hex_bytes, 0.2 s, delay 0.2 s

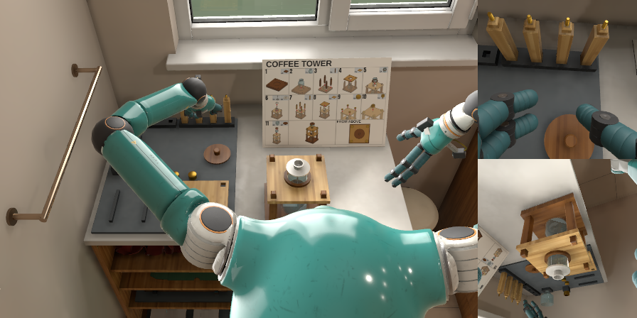R 354 838 764, -51 84 19, -35 0 -94, 126, tips 0 -75 146, 12 74 147, -12 74 147. L -146 989 1116, 2 83 56, 100 -2 -2, 32, tips 0 25 145, 12 -25 146, -12 -24 146. Base. Camera 1971, -3 74 68, 100 4 0

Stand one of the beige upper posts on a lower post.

8008008008008008000008008008008008008008008008008BA66A94A827915805BF5800800800800800800800800800800800800
